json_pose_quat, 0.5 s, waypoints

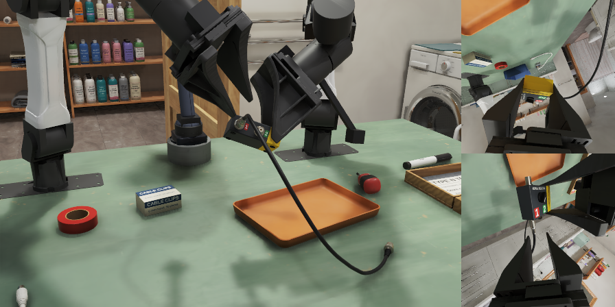R 403 -35 233, 41 57 -71, -30 82 49, 31. L 382 30 168, 23 -83 -51, 86 -8 51, 50. Camera 956 -243 384, -88 32 -35, 34 94 1
{"right": {"position": [0.403, -0.035, 0.233], "rotation": [0.248, -0.083, 0.921, 0.289], "gripper": 0.031}, "left": {"position": [0.382, 0.030, 0.168], "rotation": [0.469, 0.715, 0.491, -0.165], "gripper": 0.050}}

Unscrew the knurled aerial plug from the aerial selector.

{"right": {"position": [0.403, -0.027, 0.219], "rotation": [0.247, -0.091, 0.911, 0.317], "gripper": 0.025}, "left": {"rotation": [0.469, 0.715, 0.491, -0.164], "gripper": 0.040}}
